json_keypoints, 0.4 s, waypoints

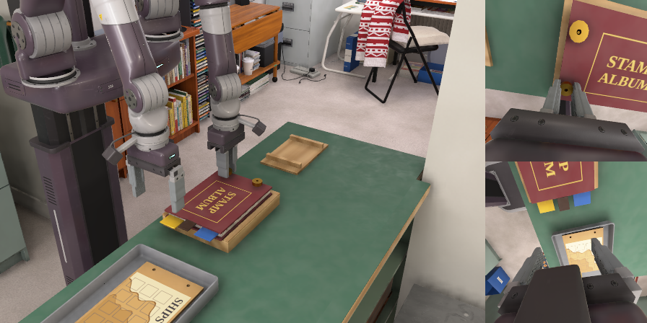R 428 -260 166, 1 0 -100, 100 0 1, 94. L 392 33 71, 1 -1 -100, 0 -100 1, 23. Base. Camera 1049 -892 747, -48 72 -50, 84 55 -1
{"right": {"points": [426.9, -260.9, 285.6, 371.1, -260.2, 165.1, 484.6, -260.7, 166.0]}, "left": {"points": [390.9, 33.7, 190.7, 391.7, 11.3, 70.9, 391.5, 54.5, 70.6]}, "base": [0.0, 0.0, 0.000]}

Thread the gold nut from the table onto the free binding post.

{"left": {"points": [391.6, 33.9, 189.9, 386.8, 4.7, 70.0, 397.8, 61.8, 69.7]}, "base": [0.1, -0.1, 0.000]}
